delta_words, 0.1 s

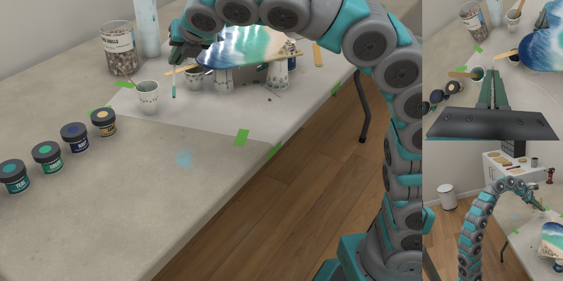R -91 428 812, -36 75 56, 93 26 25, 5. Camera 1328, -2 63 77, 100 3 0

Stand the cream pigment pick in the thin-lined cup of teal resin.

R left 9 up 7 away 1 tipaway 4 ccw 2 tipleft 1 open 1
